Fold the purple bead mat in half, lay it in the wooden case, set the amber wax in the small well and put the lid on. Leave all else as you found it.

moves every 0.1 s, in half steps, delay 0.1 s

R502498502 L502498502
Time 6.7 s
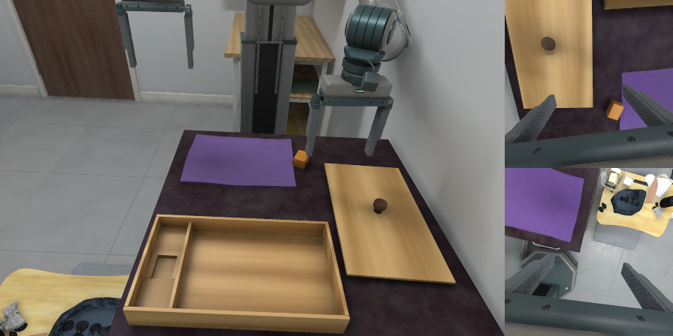C538 R449570443500600500400500493128e381512492 L556599397500600500400500492128e594552471

B502497501
B506489504
B513478508
B519467512
B524458516
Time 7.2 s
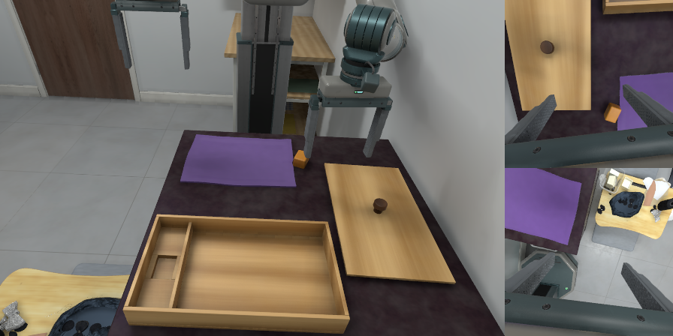C538 R446569438500600500400500491128e377512487 L554599394500600500400500491128e591551469

B528452518
B531448520
B532446521
B532447520
B530450519
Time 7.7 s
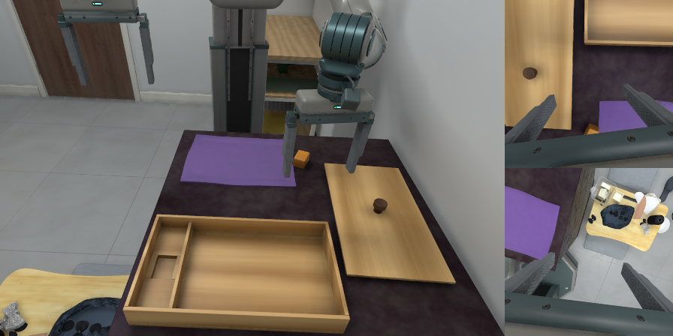C538 R430570413500600500401500484128e359512459 L540599377500600500401500484128e573551456

B527454517
B522461515
B517470511
B511481507
B505492503
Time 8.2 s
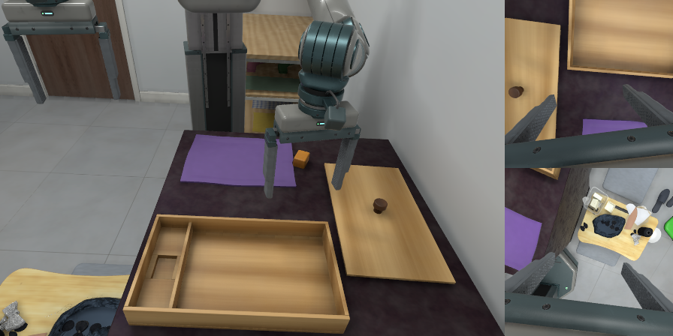C538 R419570394500600501402500478128e345512434 L531599364500600500402500478128e559552444

hold
hold
hold
hold
hold
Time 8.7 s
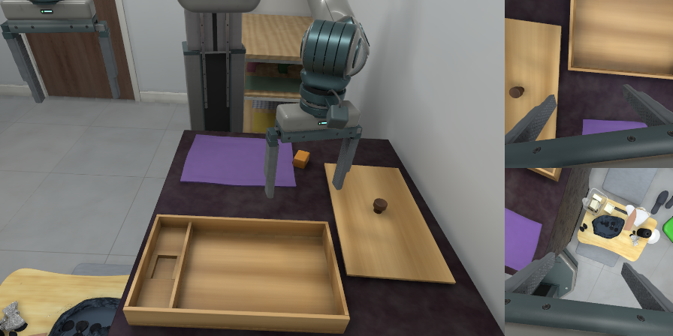C538 R419570393500600500402500478128e344512432 L532599364500600500402500478128e558552442

hold
hold
hold
R518502510500502500496
R539510518500502500487 L500498502
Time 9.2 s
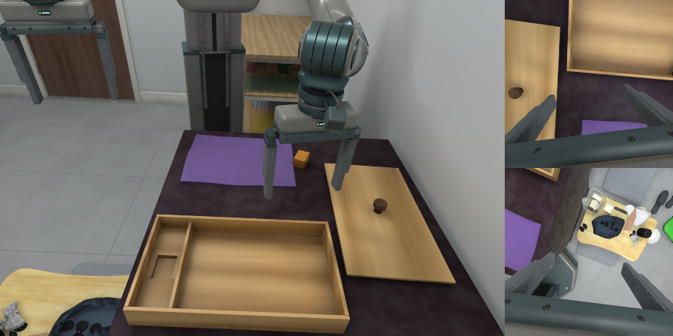C538 R419570393500600500402500478128e344512432 L531599364500600500402500478128e558551442

R575522532500504500500
R605528544500506500491
R625534553500508500500
R634536557500508500490
R634538559500508500500
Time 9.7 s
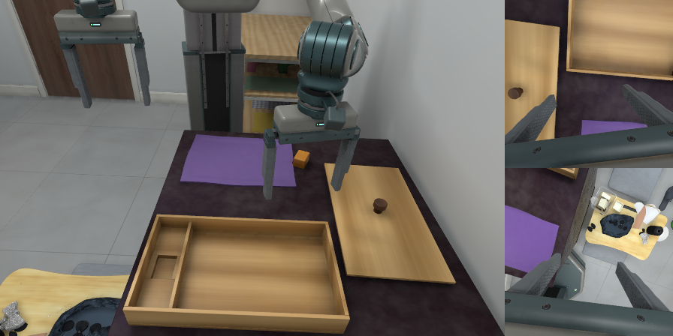C538 R435575399500600500402500482106e355517423 L531599363500600500402500478128e558551442

R634536559500508500491
R634538559500508500500e624540447
R634536557499508498490e632538455
R634538557499508498500
R634536557500508498491
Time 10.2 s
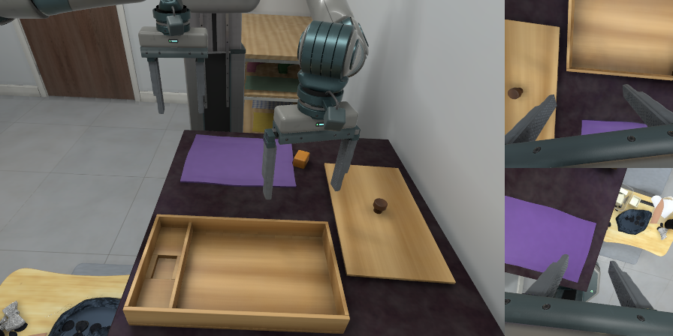C538 R468585413499600500401500489077e382526410 L531599363500600500402500478128e558551442

R634538559500508500500
R634536557500510500490 L501498506500500500487
R634538559498508500500 L501500523500504500500
R633536556499508498491 L502504544500510500460
R632538558499508498500 L505510581500518500467e566536542
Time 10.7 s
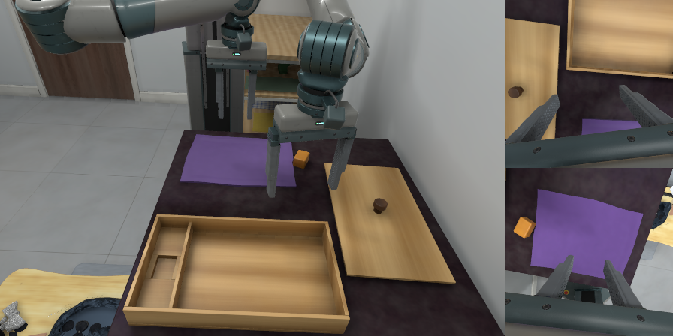C538 R498594425499600500400499495049e414535406 L531599365500600500402500479101e558552443

R633536556499508498490 L506514612500524502461e606528554
R633536556499508498500 L507518635500528500500e633508563
R625534555500508498497 L506520637501528502484e632488558
R601528543500506498500 L503518616504524501500e605476544
R569520531499504498500 L502514585503518503500e573476530
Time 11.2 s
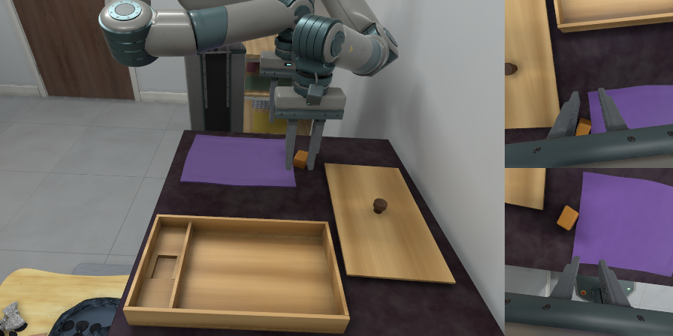C538 R528602437499600500400499502036e445542412 L533603390501600498400501498036e580557454

R536510515499502498500 L499506547e538482513
L497500522504504501500
L496498507
R498498501 L495498503502500500500
L498498501
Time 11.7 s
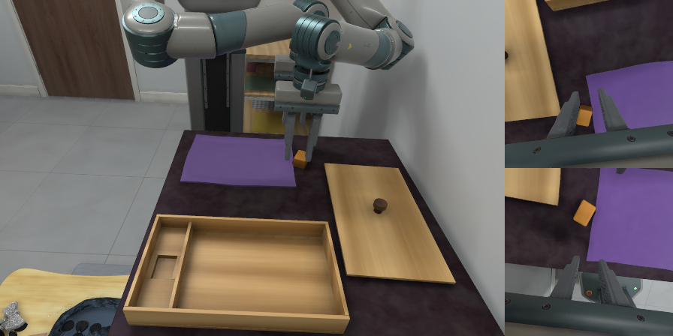C538 R534604439500600500400500503036e454543415 L533604398500600500400500504036e590554458

hold
hold
hold
R495496503 L495496503
hold
hold
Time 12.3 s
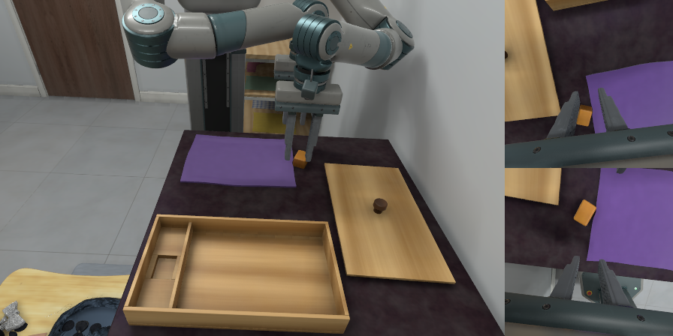C538 R535604440500600500400500503036e454543415 L533604398500600500400500504036e590554459

hold
R496518499 L498518500e502494499
R494540499500502500500 L496540499e505492497
R493566496 L497564497e500504502
R495578497 L495576497
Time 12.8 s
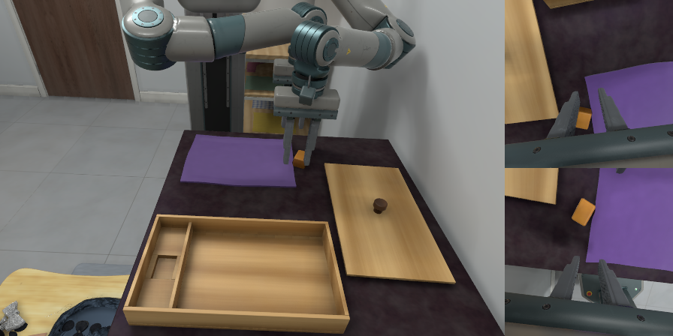C538 R534607440500600500400500503036e453545416 L533607398500600500400500504036e591553458

R494572499 L494568499500502500500
R496552499 L496552501
R498528501 L498526501
R498512501500500498488 L498512501498500500488
R494506501 L493506502
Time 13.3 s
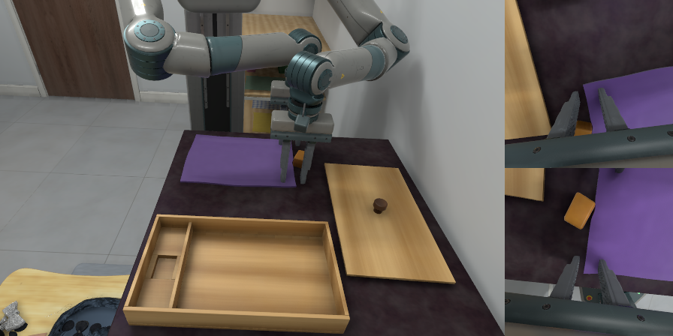C538 R533621439499600500400499504037e451551419 L532621397500600500400500504036e589557460

R489506502500500500478 L489506504500500500478
R485504501 L485504503
R485504501500500500494 L485502503500500500494
R481502502500500500494 L483502502500500500494
R481502502 L485500503
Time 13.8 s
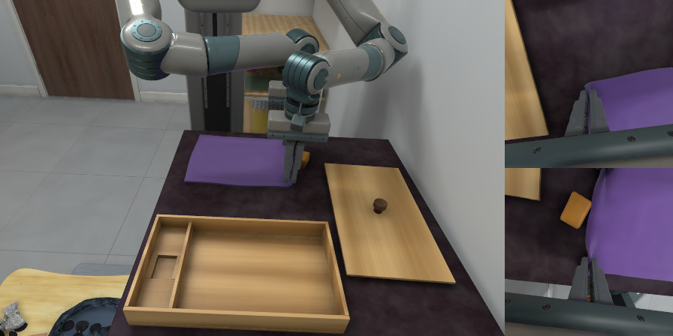C538 R532621439500600500400500504006e450551418 L530621398500600500400500504005e588558460

L487500503
R489502502
hold
hold
hold
R489482502 L491482502
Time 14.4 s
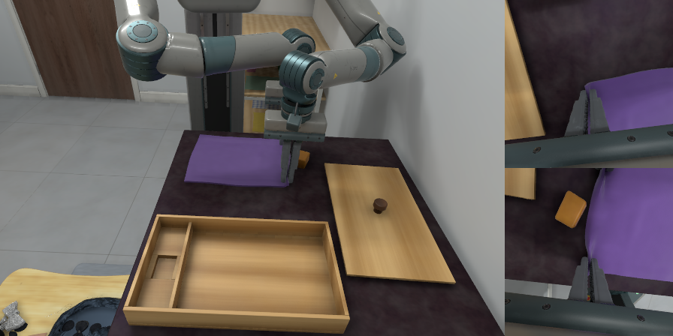C538 R530621439500600500400500504006e448551418 L528621398500600500400500504005e587558459

R481462502 L483462504
R463442501 L463442501
R442432503 L442432503
R417436503e430480473 L417434503e455464448
R399444503e413486475 L401444503e444456441
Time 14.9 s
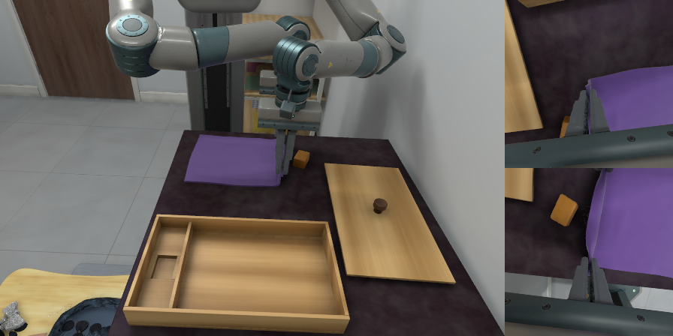C538 R526614439500600500400500504006e443548414 L525614398499600500400499504005e584556456

R384464503 L385462501e427468444
R376482503 L376480501e409488451
R376506503501502502500 L374504503e398504461
R380524504 L378522504500502500500
R388540504 L388538504
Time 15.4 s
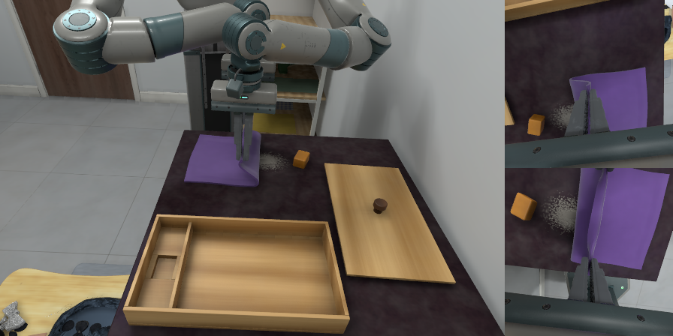C538 R500606439500600500400500504006e421546410 L498606398500600500400500504005e568551445

R399546502500502500500 L398546504
R411548503 L411548503
R423544504500502500525 L423544504498500500525
R450530504 L450528502
R477514503500500502500 L477514503
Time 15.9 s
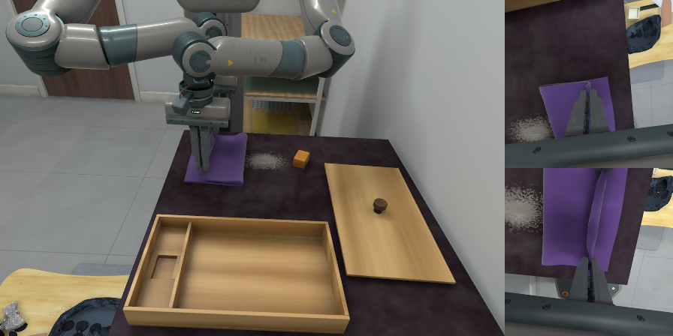C538 R478616440501600500400501506014e397550415 L476615398500600501400500505017e548555442

L498502501500500502500
hold
hold
hold
hold
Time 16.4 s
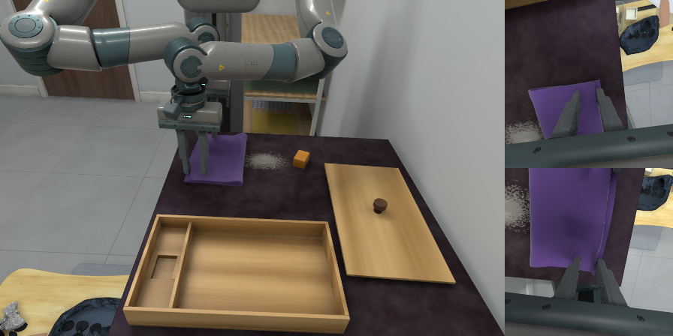C538 R475617440500600500400500506031e394550416 L473617398500600500400500505030e545556442

hold
hold
R506500501 L503500505
hold
hold
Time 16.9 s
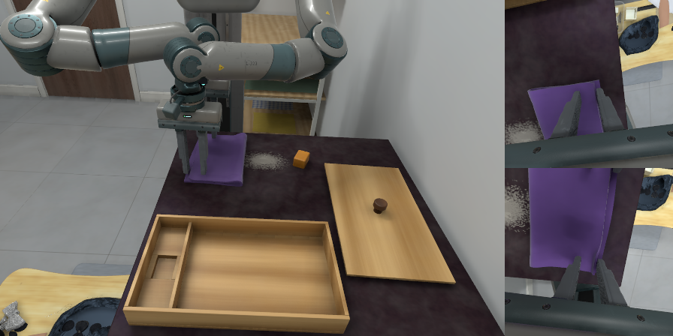C538 R475618440500600500400500506031e394550416 L473617398500600500400500505030e545556442

hold
R501498502
hold
R501496502500500500504 L501496502500500500504
R497488503 L498486501
R493474504500500500512 L494474501500500500510
R485454505 L483454502
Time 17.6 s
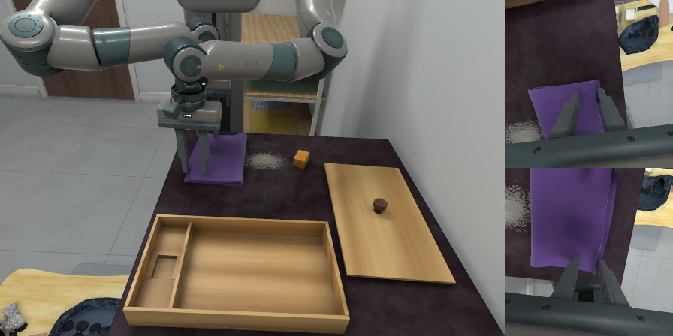C538 R475617440500600500400500506044e394550415 L473616399500600500400500505045e545556442

R478440505500500500504 L479440503500500500504
R479442503 L479440503
R483456504 L485454501
R491474502 L491474502
hold
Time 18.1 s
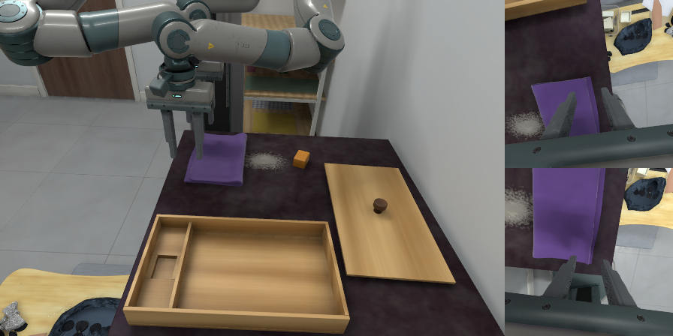C538 R470606440500600500400500506048e391544413 L468606399500600500400500505048e542551440

hold
hold
R503518503501500496500 L503518503499500496500
R505540503500498492500 L507540504498500491500
R507566506499498487500 L509564504499500487500e486514507
R507576504499498487500 L512574503499500487500e484518508
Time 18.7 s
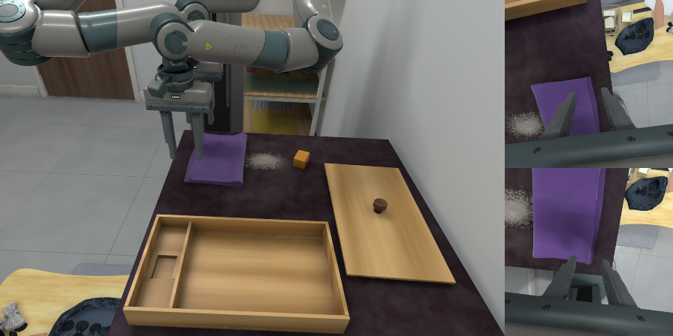C538 R471608440502600500400502505048e389545414 L469608399502600500400502505048e540552440

R507568506498498489500 L509568504e486518509
R505550503 L505550503499500496500
R503528503 L503528503
R503514503500500500485 L501514502498500500484
R508510502 L508510502
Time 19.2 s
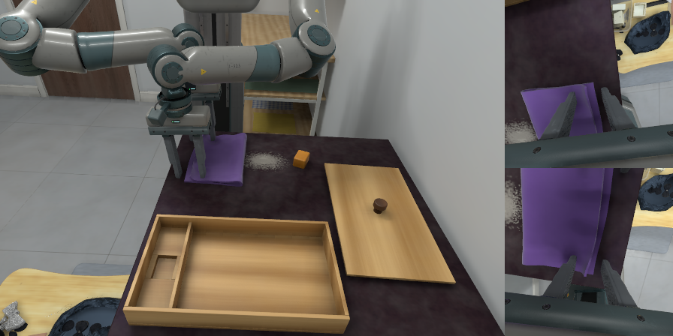C538 R472621441509600500400509504048e384552420 L470621399509600500401509505048e538555441

R512512501501500502481 L514510501500500502483
R516512502 L518510500
R516510502501500502491 L520510501501500502491
R522510501500500502491 L524508502502500500491
R520510501500500502494 L526508502502500500495
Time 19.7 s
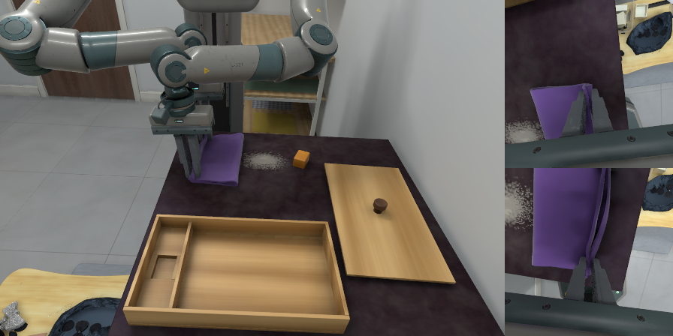C538 R474621441509600500401509504012e387552419 L472621399509600499401509505011e540555442

R518510502500500502495 L522508501502498500495
R512510503501500502495
R505510503502500500495 L510510502
R503510503502500500495 L508510502500500500500
hold
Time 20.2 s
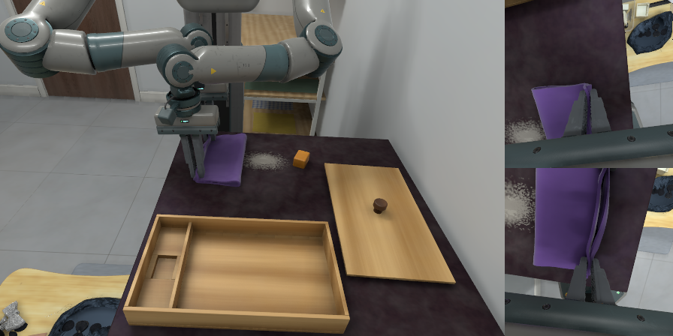C538 R477621440509600500400509504009e390553418 L474620399508600499400508505008e542555442

hold
hold
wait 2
R507492504 L514492503
R512470503 L518470502
R520442503 L527442500
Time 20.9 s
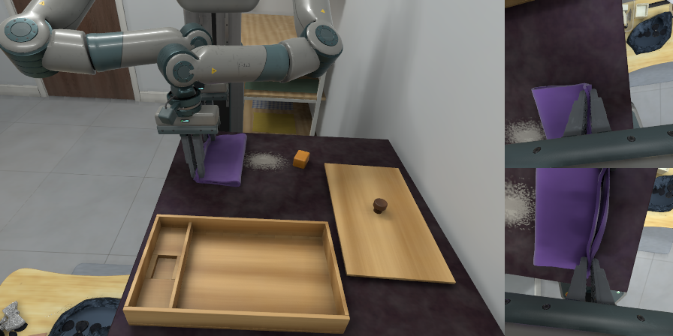C538 R477620440509600500400509504008e390553418 L475620399508600499400508505007e543555442

R526420502498498501500 L533418500498496501500e538452478
R531404501492492506500 L547396501495488505500e570426474
R532404497486488509500 L564390499492478508500e594414477
R529410480481484512500e581426456 L576392485489468512500e599426489
R524422460478482513500e567400452 L578402467488462516500
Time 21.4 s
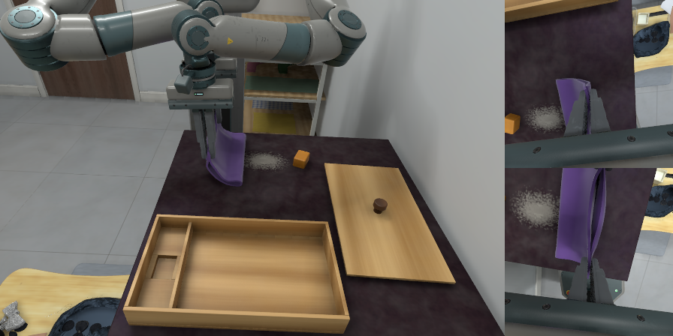C538 R482604440506600496400506500007e401545411 L483603398506600497400506498007e555544438

R509436430474480514500e542396461 L573416445485456519500
R496448404470476513500e517408473 L569428426481450520500
R487458384466472512500 L566440413479446520500
R484464369467470511500 L562448404478444522500
R484470359465472508500 L561458401478444522500
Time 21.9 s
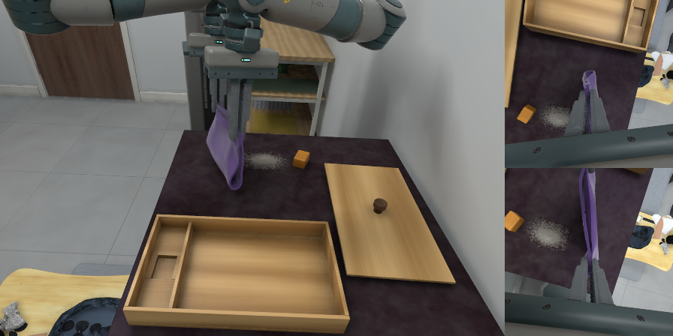C538 R484590423499597476402495483007e409525404 L499584385495599484407490465007e573536440

R488474353468472505500 L557468400478446522500
R493480350468472503500 L555478400479450520500
R497484347471470499500 L552484401479452520500
R502488346474470498500 L550492401479452520500
R504490345474470498500 L550496403479452518500
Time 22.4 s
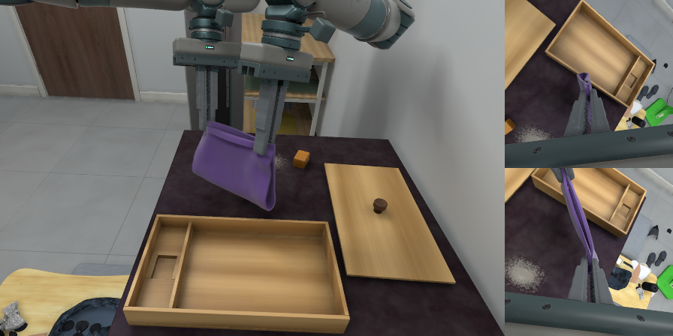C538 R482585390503589454408485465007e398514403 L512578362489594466431469435007e578537442

R506490347476470496500 L547500406479454518500
R509490352479470495500 L544500410482456516500
R510488356482472496500 L541502413482460516500
R514490364484474496500 L537500414482464514500
R515488368486476497500 L535502416485466513500
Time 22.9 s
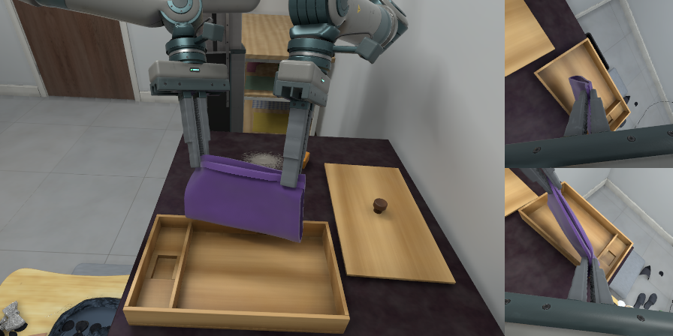C538 R484583356517580443417480448007e390511405 L522578341491587451462452421007e575540442

R516490372487476495500 L534502418485466511500
R518488375489476495500 L534502420485466511500
R517488377489476495500 L531502423485468511500
R515488393490478498500 L526502434487472509500
R512490416492482498500 L522500450490478508500
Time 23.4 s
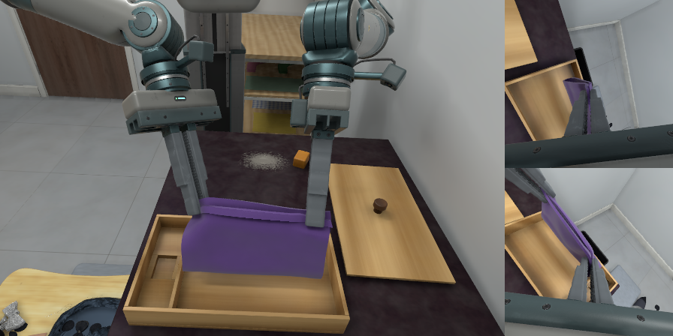C538 R488581327530575441428477435007e393510404 L528579322496581441488441420007e566539439

R508492450 L515500473493486504500
L509498490496492501500
hold
hold
hold
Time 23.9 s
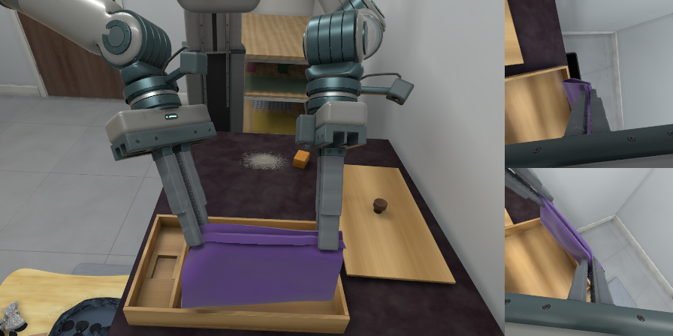C538 R490580315535573441433475430007e398510403 L530580314499578437499437422007e561538437

hold
hold
hold
R497518503 L505518505e494500499
R497542503 L505540505e492508500
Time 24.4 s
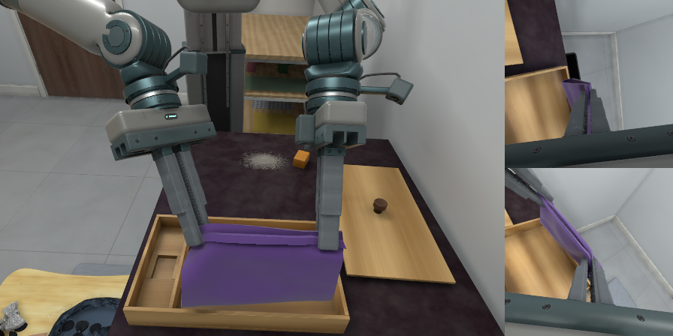C538 R490580315535573441433475430007e398510403 L530580314499578437499437422007e561538437

R497572505502502500500 L504570507502498499500
R495590511506502501500 L504588511506498499500
R496594534516502500500 L502594535515500499500
R495590563527500500500 L504588563525500500500
R496582585535502500500 L504580587535500498500
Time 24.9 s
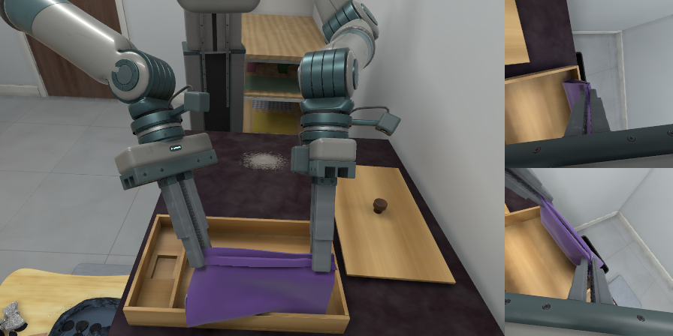C538 R490594316535575444433478429007e400517403 L530594316499580440499440420007e558542438

R498576596541502500500 L506572596542500498500
R499570592541502500500 L504568594542500498500
R498564584537500501500 L505562583535500498500e490502500
R498556569529500501500 L504552571529500499500
R497542555521502499520 L505540557523500499519
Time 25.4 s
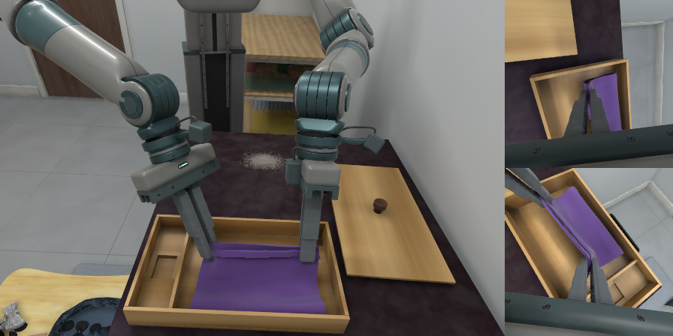C538 R490611334535587466433498426007e400522404 L530611334500593463498463407007e558547440

R497526536513502499500 L505524538
hold
R502502511504500501500
hold
R503498505
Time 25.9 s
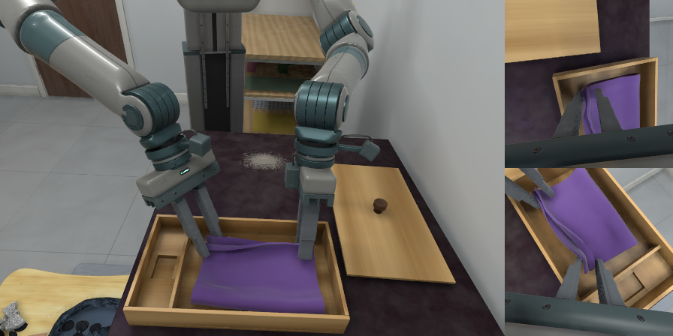C538 R489616341535590474433505426027e400525405 L531616341500596472499472404026e559548441

hold
hold
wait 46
R499496504
hold
hold
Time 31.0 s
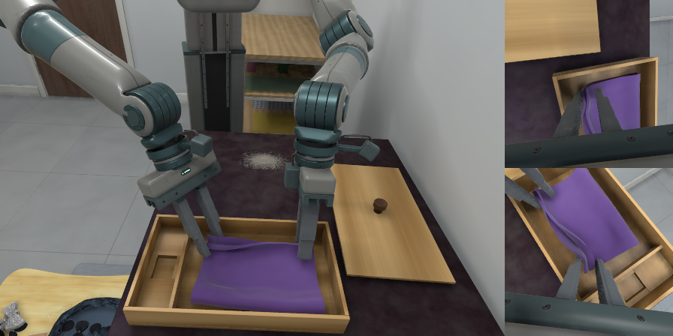C538 R490616341535590474433505426027e400525405 L531616341500596473498473404026e558548441

hold
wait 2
R500478502 L501476504500500500503
R501454504498500500506 L503452505500500500508
R504426509500504498500 L514422512503500497500
R511416521502512499508 L533414526506500493508
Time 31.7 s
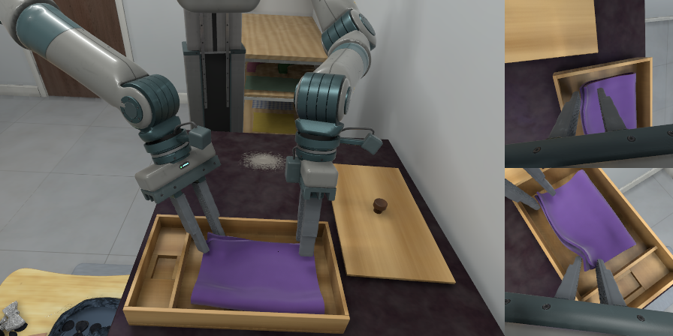C538 R489613341535590474432505427028e399523405 L531613341500596473498473404034e559547440

R524432537512534495500 L570430550510500482500
R536460556518556492504 L608460573517498471508e563482513
R545486568523570489500e532494493 L633484589523498464500e569488521
R550496576523576489503 L644492596523498462507e571490523
R549500578526578488500 L645492598525498463500e569492529
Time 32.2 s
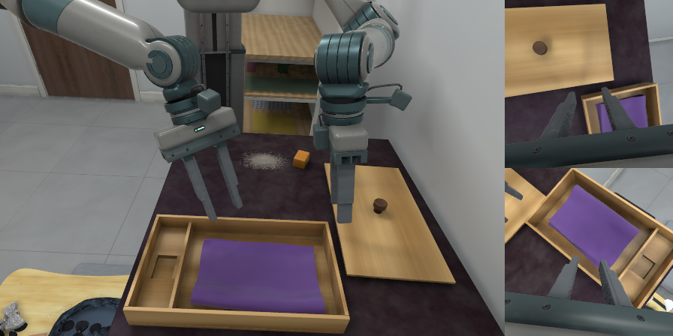C538 R495601350532591472415514450040e399516403 L548601352515597481496481402050e572543443

R551500580526578488504 L638492595523498464504e563492527
R549502580526580488500 L613492578520498470500e548492522
R549502580524580487503 L581494558516498477500
R549504580524578487500 L545496533
R549502580524578487504 L519496517
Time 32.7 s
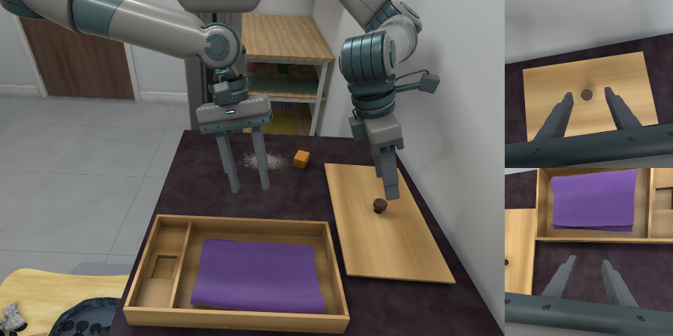C538 R507602369523594473406528518050e409519402 L576599371540592496494498400061e587542449

R549502580526578488500
R549500580526578488503
R548502581526578488500
R550502582524578487504
R550502582524578487500
